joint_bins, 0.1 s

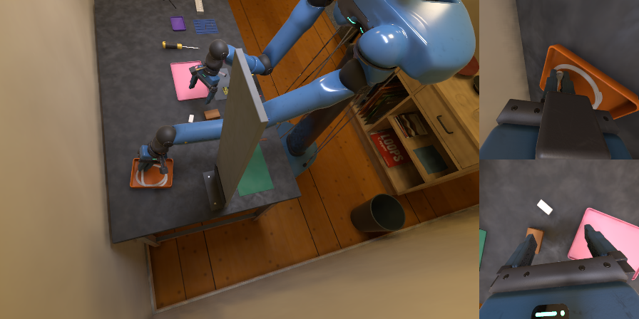R joints -23 25 105 2 -108 166, 571 -1 104, 33 17 -93, 61 -79 7, 94. L joints 6 53 37 -7 -58 -87, 822 310 34, 52 15 -84, -84 -7 -54, 12. Torso joints 545. Camera 625 706 978, -19 -38 -90, -98 14 15

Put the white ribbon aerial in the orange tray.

128 128 128 128 128 128 255 128 128 128 128 128 128 65 128
